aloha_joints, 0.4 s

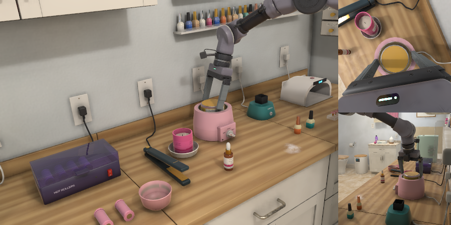R joints 74 78 41 1 64 -88, 280 -631 138, 28 -6 -96, -22 -97 0, 110. Torso joints 272. Camera 1016 261 553, -48 -80 -36, -84 54 -8
[1.291, 1.362, 0.711, 0.015, 1.110, -1.537, 1.00, 0.272]

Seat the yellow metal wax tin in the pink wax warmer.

[1.293, 1.181, 0.925, 0.034, 1.074, -1.540, 1.00, 0.272]
